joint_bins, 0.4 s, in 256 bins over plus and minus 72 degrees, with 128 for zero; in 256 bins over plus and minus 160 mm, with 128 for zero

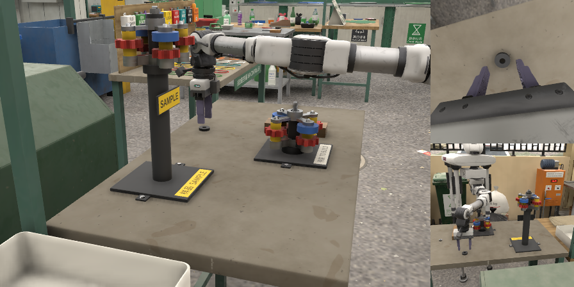R joints 4 94 94 45 84 90 148, 855 -312 892, -2 0 -100, -30 -95 0, 54. Torso joints 614. Base. Camera 794 1013 1265, 2 -94 -33, -100 -2 0

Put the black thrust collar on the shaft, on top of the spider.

129 127 128 126 128 128 129 124 128 128 128 128
